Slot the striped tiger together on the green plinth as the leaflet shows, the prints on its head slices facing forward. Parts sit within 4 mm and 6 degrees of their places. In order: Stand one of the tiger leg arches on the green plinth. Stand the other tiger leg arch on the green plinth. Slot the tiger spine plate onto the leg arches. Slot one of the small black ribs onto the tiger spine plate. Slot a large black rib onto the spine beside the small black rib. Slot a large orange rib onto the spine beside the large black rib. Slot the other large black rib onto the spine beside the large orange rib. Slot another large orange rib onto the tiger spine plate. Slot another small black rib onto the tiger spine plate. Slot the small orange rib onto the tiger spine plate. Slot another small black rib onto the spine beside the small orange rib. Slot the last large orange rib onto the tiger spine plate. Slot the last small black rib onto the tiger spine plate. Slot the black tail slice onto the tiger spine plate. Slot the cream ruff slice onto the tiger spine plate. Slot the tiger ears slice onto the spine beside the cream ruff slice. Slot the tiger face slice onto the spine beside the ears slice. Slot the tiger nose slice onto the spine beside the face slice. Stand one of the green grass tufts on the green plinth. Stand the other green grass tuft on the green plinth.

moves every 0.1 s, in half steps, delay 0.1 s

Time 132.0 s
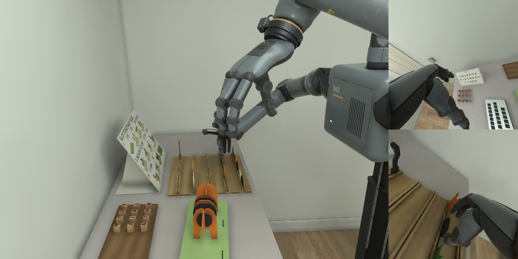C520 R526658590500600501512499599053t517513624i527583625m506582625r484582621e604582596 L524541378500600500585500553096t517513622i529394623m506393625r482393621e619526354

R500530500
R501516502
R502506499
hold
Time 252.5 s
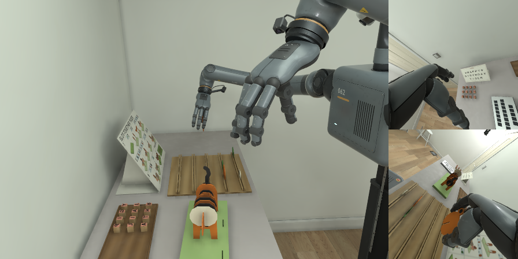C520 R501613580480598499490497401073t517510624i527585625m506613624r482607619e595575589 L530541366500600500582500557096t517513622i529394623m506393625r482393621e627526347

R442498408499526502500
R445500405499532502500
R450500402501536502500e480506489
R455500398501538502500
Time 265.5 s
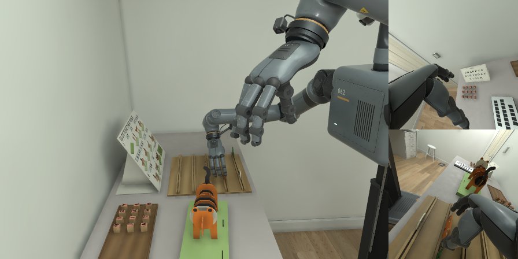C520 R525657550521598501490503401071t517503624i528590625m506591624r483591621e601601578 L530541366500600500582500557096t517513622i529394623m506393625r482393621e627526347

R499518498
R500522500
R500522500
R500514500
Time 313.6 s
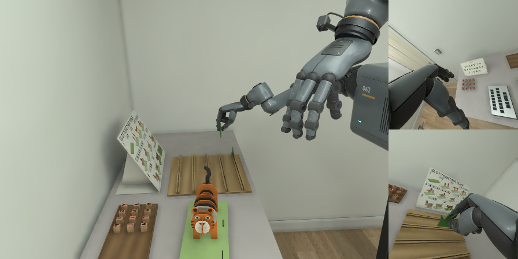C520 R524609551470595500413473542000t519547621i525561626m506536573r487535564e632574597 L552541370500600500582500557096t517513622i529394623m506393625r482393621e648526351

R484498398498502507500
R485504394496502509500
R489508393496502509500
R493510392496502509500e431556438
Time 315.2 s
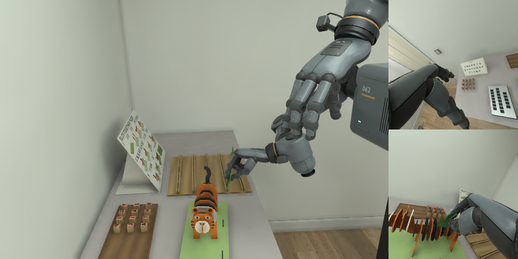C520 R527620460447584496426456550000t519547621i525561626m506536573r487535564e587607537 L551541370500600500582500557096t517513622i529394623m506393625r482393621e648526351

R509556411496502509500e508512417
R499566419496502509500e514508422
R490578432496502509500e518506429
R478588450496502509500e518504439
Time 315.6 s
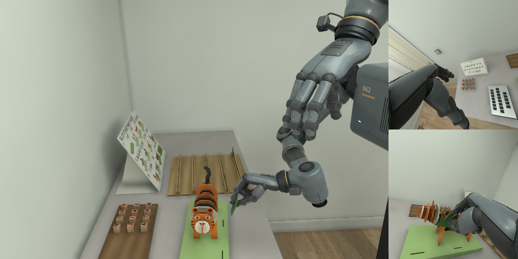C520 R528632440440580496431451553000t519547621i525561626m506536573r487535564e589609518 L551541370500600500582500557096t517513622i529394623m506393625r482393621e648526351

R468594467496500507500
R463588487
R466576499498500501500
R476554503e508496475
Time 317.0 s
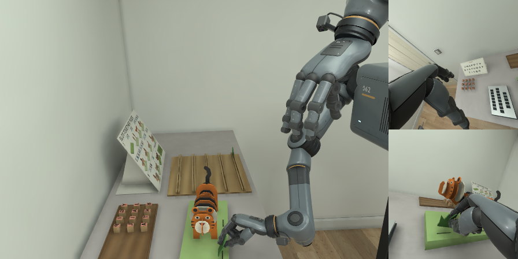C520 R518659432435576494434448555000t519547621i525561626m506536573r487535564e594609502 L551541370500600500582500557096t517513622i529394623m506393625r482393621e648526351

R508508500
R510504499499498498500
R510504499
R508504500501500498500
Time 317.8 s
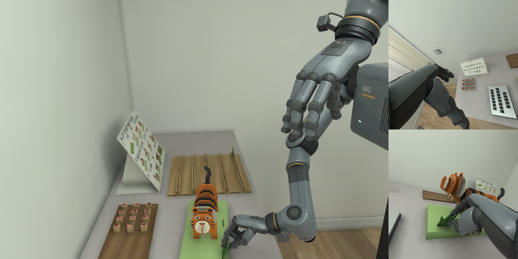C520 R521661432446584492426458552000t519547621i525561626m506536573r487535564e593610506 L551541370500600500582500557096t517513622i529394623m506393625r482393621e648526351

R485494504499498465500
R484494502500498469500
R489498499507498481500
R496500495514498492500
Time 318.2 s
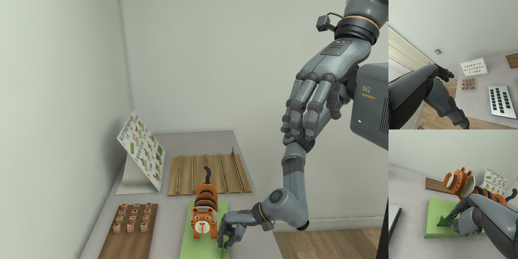C520 R518660433469595491417478552000t519547621i525561626m506536573r487535564e591607506 L551541370500600500582500557096t517513622i529394623m506393625r482393621e648526351

R500500494516498498500
R500500494515498500500
R501502496508498500500
hold
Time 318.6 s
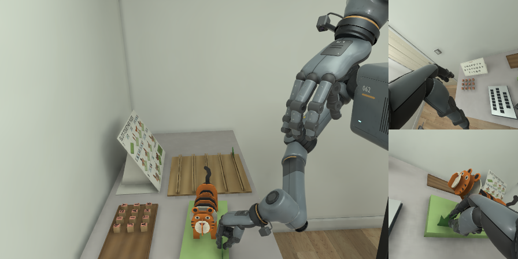C520 R518661432473596500415476548000t519547621i525561626m506536573r487535564e591605501 L551541370500600500582500557096t517513622i529394623m506393625r482393621e648526351

hold
hold
hold
hold
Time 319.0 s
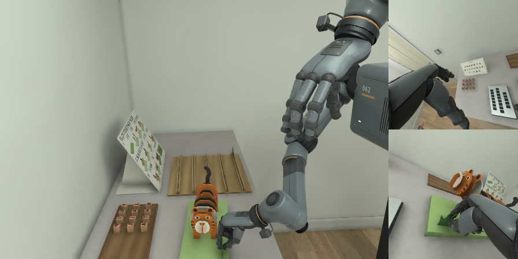C520 R518661432473596501415476547000t519547621i525561626m506536573r487535564e591605500 L551541370500600500582500557096t517513622i529394623m506393625r482393621e648526351

R501502502501502502500e492492500
R499506502e491490498
R499508502e493492498
R501508502e493496498
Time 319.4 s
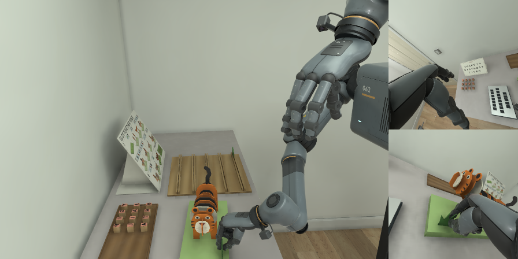C520 R518662432472596502416475548000t519547621i525561626m506536573r487535564e590603500 L551541370500600500582500557096t517513622i529394623m506393625r482393621e648526351

hold
R500502500
hold
hold
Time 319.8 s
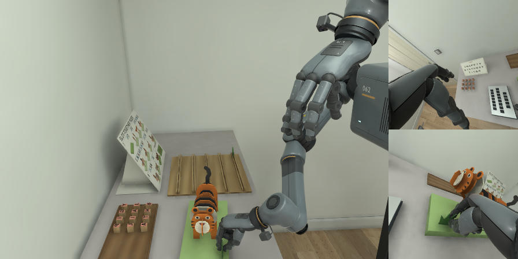C520 R518662432472596502416475548000t519547621i525561626m506536573r487535564e589603500 L551541370500600500582500557096t517513622i529394623m506393625r482393621e648526351

hold
Rt497487504i500505500
Rt495480505
Rt494477504
Rt498495501i500505500
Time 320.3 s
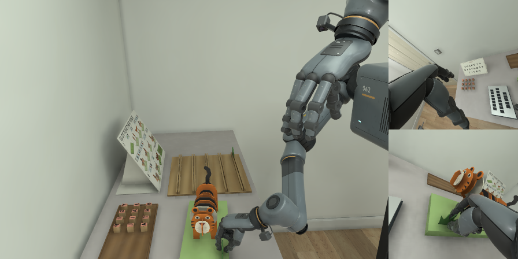C520 R518662432472596502416475548000t517537624i525563626m506536572r487535564e589603500 L551541370500600500582500557096t517513622i529394623m506393625r482393621e648526351

Rt501507499i500505500
Rt503511498i500505500
Ri500505499
Ri500505499
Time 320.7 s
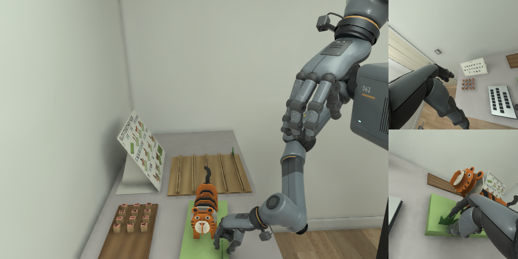C520 R518662432472596502416475548001t515535625i526569626m506536572r487535564e589603500 L551541370500600500582500557096t517513622i529394623m506393625r482393621e648526351

Ri500503499
Rt500501500i500500499
hold
hold
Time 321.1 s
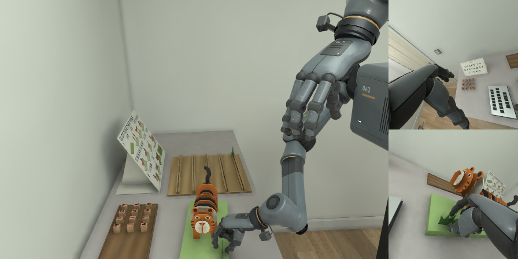C520 R518662432472596502416475548000t517538624i526573625m506536572r487535564e589603500 L551541370500600500582500557096t517513622i529394623m506393625r482393621e648526351

R501498502
R502486501
R506468500
R512440499
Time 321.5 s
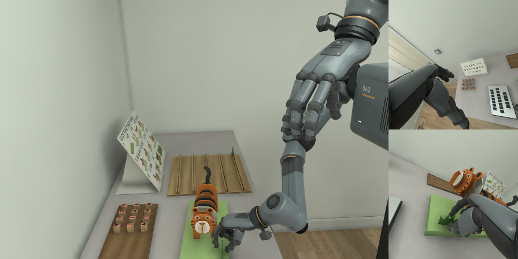C520 R518661432472596502416475548000t517539624i526572625m506536572r487535564e589603501 L551541370500600500582500557096t517513622i529394623m506393625r482393621e648526351

R518416497
R520402499e478484518
R520396499e477478515
R520398499e479478508
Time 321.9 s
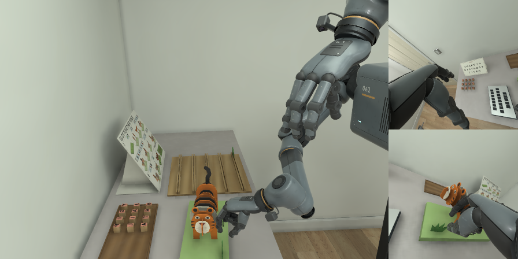C520 R521645432472596502416475548000t517538624i526572625m506536572r487535564e585601505 L551541370500600500582500557096t517513622i529394623m506393625r482393621e648526351

R518406503
R509426526502500501500
R498448554
R489470582
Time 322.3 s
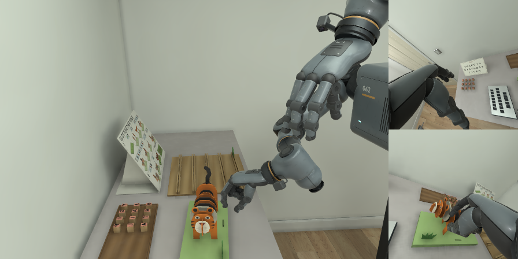C520 R525625434472596502416474548000t517539624i526572625m506536572r487535564e581598509 L552541370500600500582500557096t517513622i529394623m506393625r482393621e648526351

R483482602e494508591
R478490610e498504600
R480496607500498500500e506504598
R480500607e514502598
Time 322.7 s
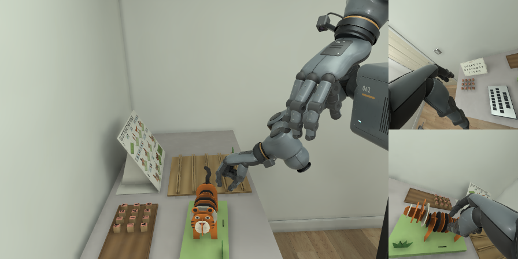C520 R521620454472596502416474548000t517539624i526572625m506536572r487535564e580599527 L551541370500600500582500557096t517513622i529394623m506393625r482393621e648526351

R479502605
R477502606
R480502607502498499500
R482504607e535484590
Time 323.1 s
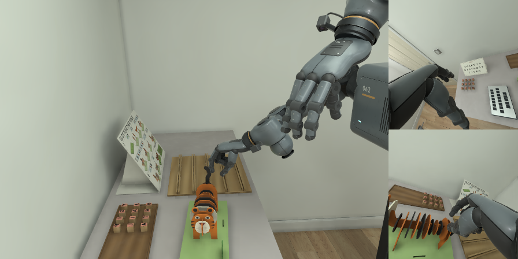C520 R516620477472596501415474547000t517539624i526572625m506536572r487535564e585599548 L551541370500600500582500557096t517513622i529394623m506393625r482393621e648526351

R484504608e539478589
R490504608500500500500e546476585
R496504607500498500500e554474583
R501504608e559468579
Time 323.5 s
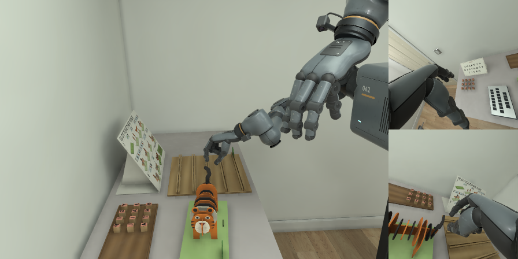C520 R513621501472596502415474546000t517539624i526572625m506536572r487535564e593595567 L551541370500600500582500557096t517513622i529394623m506393625r482393621e648526351

R503504609e562464574
R507504608501500502500e565454571
R511506607501498502500
R517506607
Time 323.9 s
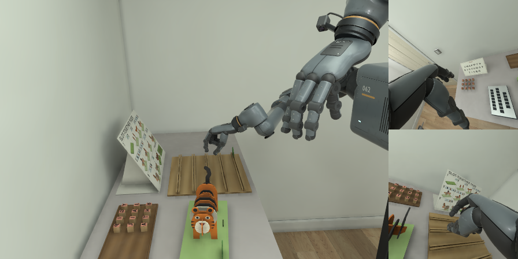C520 R513622525471596501415474545000t517539624i526572625m506536572r487535564e607587583 L551541370500600500582500557096t517513622i529394623m506393625r482393621e648526351

R522504604
R527504605500500500500e570418545
R531506604e566404536
R532506595500498500500
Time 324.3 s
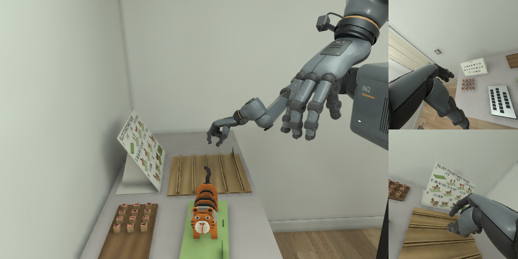C520 R518623548471596501414474544000t517539624i526572625m506536572r487535564e623572595 L551541370500600500582500557096t517513622i529394623m506393625r482393621e648526351

R532506585e556424514
R535508582500498500500e567478510 Le498500501
R541510590e584514510
R544512600500500500500e590522504
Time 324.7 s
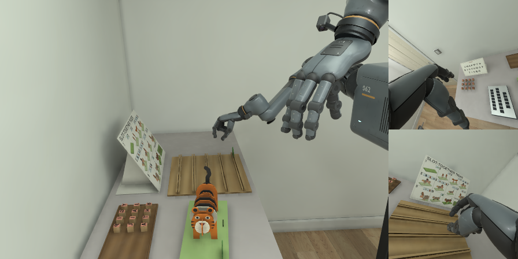C520 R525625567471596500413473542000t517539624i526572625m506536572r487535564e636558599 L551541370500600500582500557096t517513622i529394623m506393625r482393621e648526351

R545514604e581520499
R545520602e569514495
R543528596e561510494
R540540593500498500500
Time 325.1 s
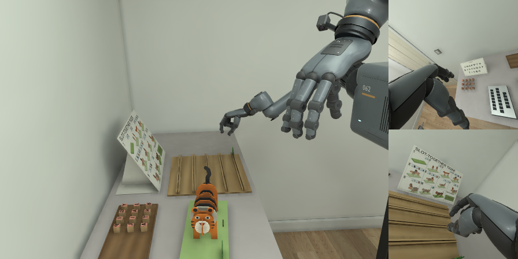C520 R534628589471596500413474542000t517539624i526572625m506536572r487535564e653561599 L552541370500600500582500557096t517513622i529394623m506393625r482393621e648526351

R537550587
R531564574
R524576556501500502500
R515572533
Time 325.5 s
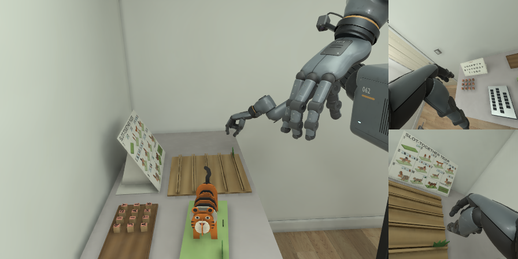C520 R543638608471596499413474541000t517539624i526572625m506536572r487535564e661567598 L551541370500600500582500557096t517513622i529394623m506393625r482393621e648527351

R505554511
R500530500
hold
R502502499
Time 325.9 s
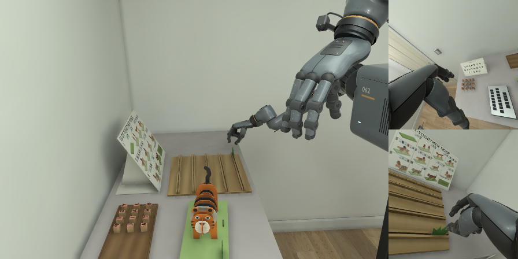C520 R544651612470595499413473541000t517539624i526572625m506536572r487535564e662578595 L551541370500600500582500557096t517513622i529394623m506393625r482393621e648527351

hold
hold
hold
hold
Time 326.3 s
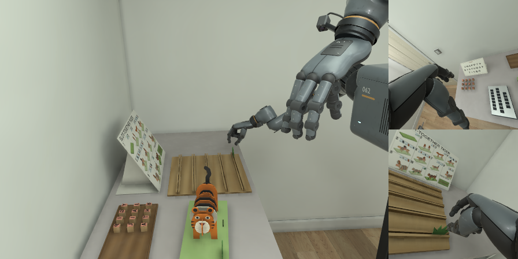C520 R545651612470595500413473541000t517539624i526572625m506536572r487535564e662578595 L552541370500600500582500557096t517513622i529394623m506393625r482393621e648527351

R500502500
R501516502
R501534504
R499544504
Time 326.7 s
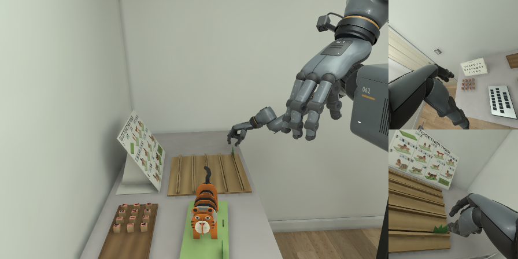C520 R545654612470596500413473541000t517539624i526572625m506536572r487535564e662579595 L551541370500600500582500557096t517513622i529394623m506393625r482393621e648527351

R499548502
R500540500
R500528500
R502514499502500499500
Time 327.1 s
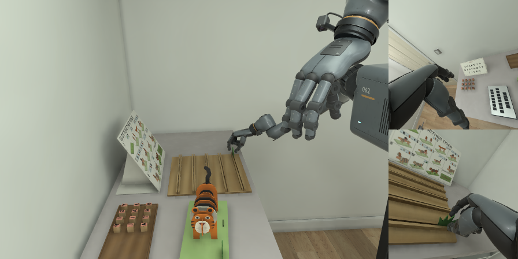C520 R545663613470596499413473541000t517539624i526572625m506536572r487535564e661588592 L551541370500600500582500557096t517513622i529394623m506393625r482393621e648527351

hold
hold
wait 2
Rt502510496i500495500
hold
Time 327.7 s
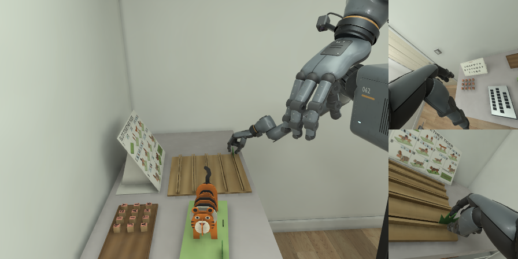C520 R545664613471596500413473541000t517539624i526572625m506536572r487535564e661590591 L551541370500600500582500557096t517513622i529394623m506393625r482393621e648527351

hold
Ri500495500
Rt500501500
Ri500495500
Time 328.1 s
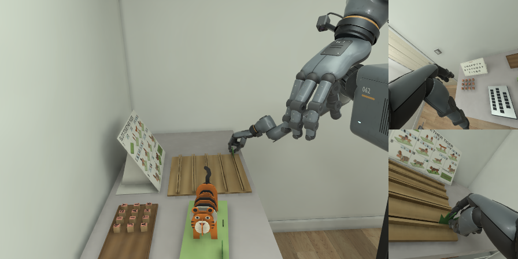C520 R545664613471596500413473541000t519548620i525566625m506536572r487535564e661590591 L551541370500600500582500557096t517513622i529394623m506393625r482393621e648527351

Ri500495500
hold
Rt501502499i500495500
Rt501503498
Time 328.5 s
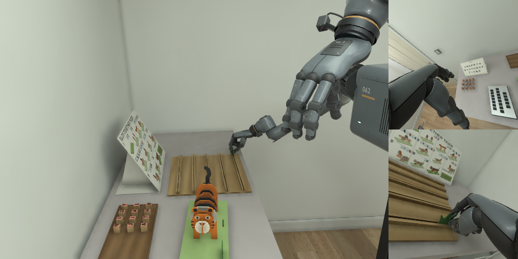C520 R545664613471596500413473541000t518547621i525562625m506536572r487535564e661590591 L551541370500600500582500557096t517513622i529394623m506393625r482393621e648527351

Rt501504498i500495500
Rt502505497
R500498500
R499486498t501505498i499493498
R499470498e499470511
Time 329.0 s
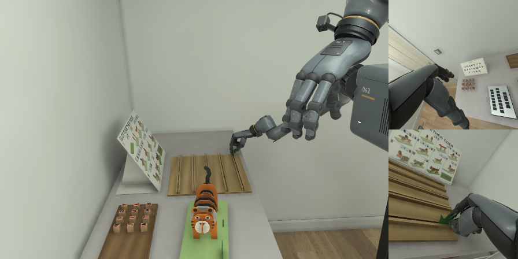C520 R545664613471596500413473541000t519547620i525561626m506536572r487535564e661590591 L551541370500600500582500557096t517513622i529394623m506393625r482393621e648527351

R498454494e502452516
R499442482
R495448452
R491460422
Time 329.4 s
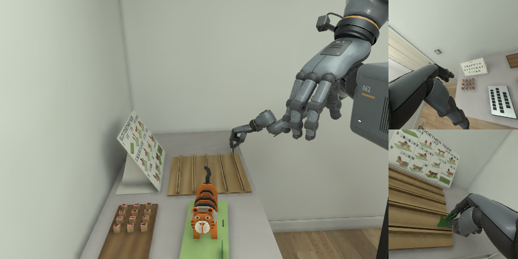C520 R544654611470596500413473541000t519547620i525560626m506536572r487535564e662581594 L551541370500600500582500557096t517513622i529394623m506393625r482393621e648526351

R488474404
R488486395e491512498
R488492395
R488496395
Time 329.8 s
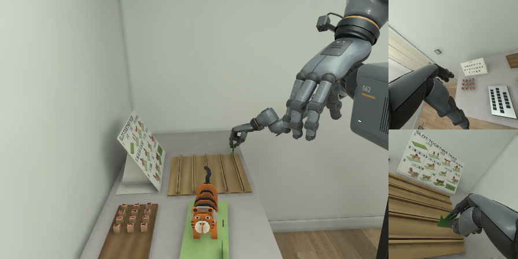C520 R542648592470596501413473541000t519547620i525560626m506536572r487535564e662581594 L551541370500600500582500557096t517513622i529394623m506393625r482393621e648526351

R487500394e473536491
R487500394498500501500e468540488
R488500395497502505500e472552481
R488502397496502509500e476562471
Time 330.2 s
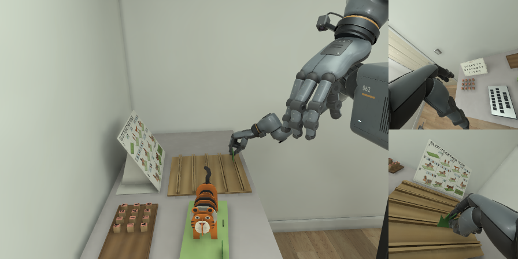C520 R539648568470595500413473542000t519547620i525560626m506536572r487535564e657589592 L551541370500600500582500557096t517513622i529394623m506393625r482393621e648526351

R488502395497502511500e477568463
R490502395495502512500e475568455
R490502395495502514500e474566451
R488502395495502514500e471562446
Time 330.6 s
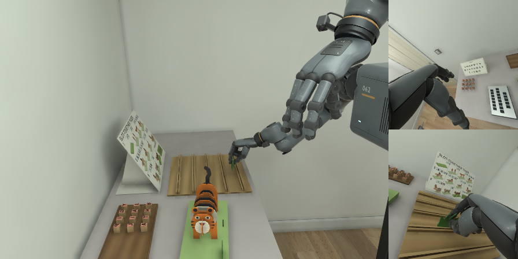C520 R537648545463593498417467544000t519547620i525560626m506536572r487535564e651603584 L551541370500600500582500557096t517513622i529394623m506393625r482393621e648526351

R488502397495504512500e468558443
R490502395495504512500e466554437
R490504395495502514500e465550435
R490502395495502514500e464546431
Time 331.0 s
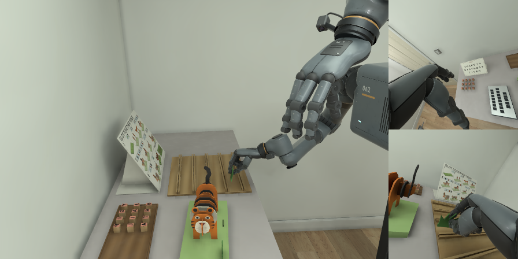C520 R534648523454589497421461548000t519547620i525560626m506536572r487535564e644616571 L551541370500600500582500557096t517513622i529394623m506393625r482393621e648526351

R488504397495504512500e464540429
R488504395495504512500e461532428
R486506396495502514500e461526426
R484510397497502513500e460522424
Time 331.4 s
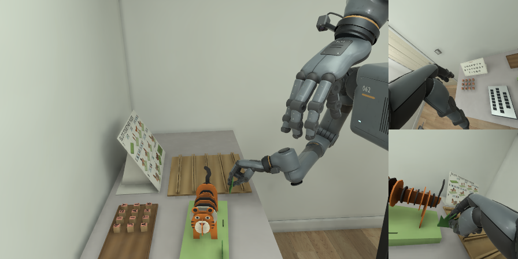C520 R531649499445584496427455551000t519547620i525560626m506536572r487535564e636625556 L551541370500600500582500557096t517513622i529394623m506393625r482393621e648526351

R483516399497504511500e458516422
R480522404495504512500
R476534428
R475542455499500502500
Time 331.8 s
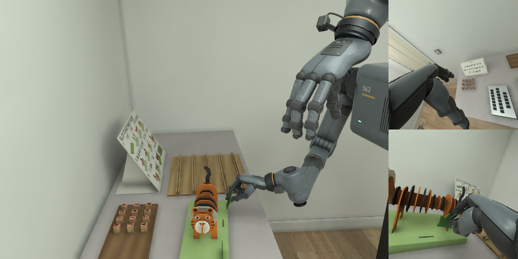C520 R527652477437578495433449554000t519547620i525560626m506536572r487535564e627629538 L551541370500600500582500557096t517513622i529394623m506393625r482393621e648526351

R480536481
R487524497
R495512504
hold
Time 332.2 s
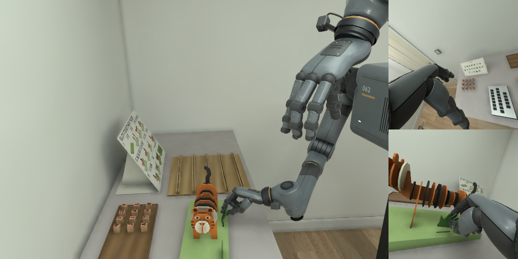C520 R523659471436577495434448554000t519547620i525560626m506536572r487535564e623628532 L551541370500600500582500557096t517513622i529394623m506393625r482393621e648526351

hold
hold
hold
hold
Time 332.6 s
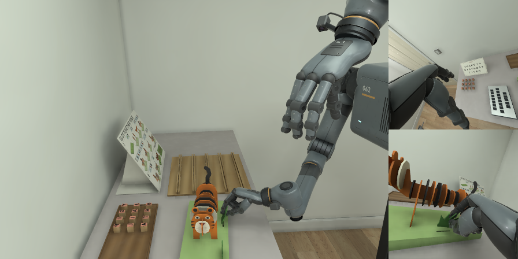C520 R522659471436577495434449554000t519547620i525560626m506536572r487535564e623628532 L551541370500600500582500557096t517513622i529394623m506393625r482393621e648526351

hold
R498504501499500502500
R498510501
R502510499498500501500
R508506500
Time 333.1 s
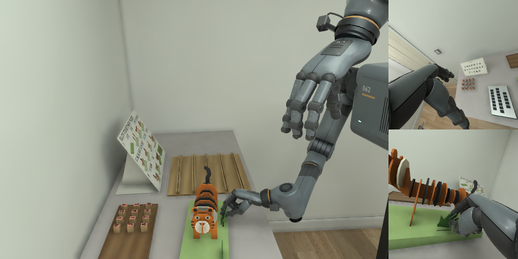C520 R522661471436576495434448555000t519547620i525560626m506536572r487535564e623628532 L551541370500600500582500557096t517513622i529394623m506393625r482393621e648526351

R510504499
R508502500499500498500
R501498502500500485500e489498507
R492496502501500473500e477494506
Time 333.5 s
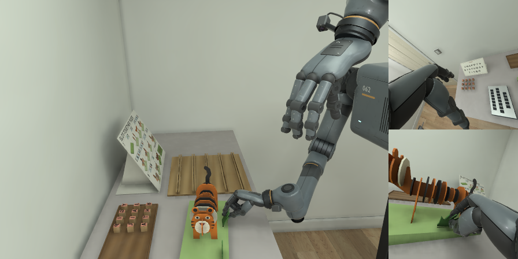C520 R524662471437577494433450555000t518547620i525560626m506536572r487535564e624628532 L552541370500600500582500557096t517513622i529394623m506393625r482393621e648526351

R487496504499498467500t501501500e479494498
R485496504499498465500t501502500e482494488
R485494504499498465500t501503500e474492488
R486494502502498468500t502505499e463488494
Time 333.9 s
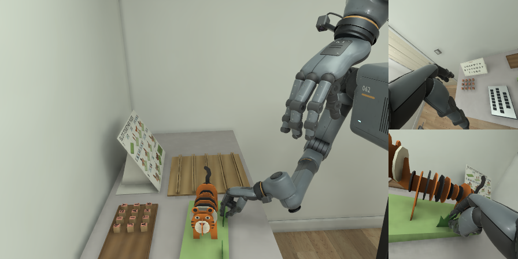C520 R522661472458590493422468555000t518546621i525560626m506536572r487535564e619627532 L551541370500600500582500557096t517513622i529394623m506393625r482393621e648526351

R489496499507498479500t502506498e467488493
R495500495512498492500t502506498e476492490
R500502494516498498500
R500500494516498500500e479490493
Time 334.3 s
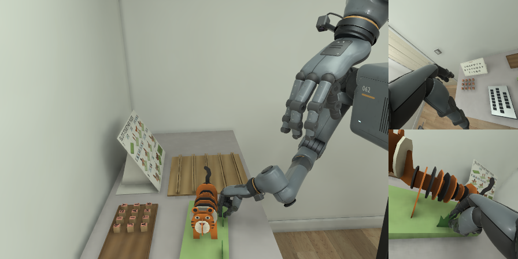C520 R521661471470595498418475551000t519547621i525560626m506536573r487535564e613625530 L551541370500600500582500557096t517513622i529394623m506393625r482393621e648526351

hold
hold
hold
R500500500500500500500
R500500500
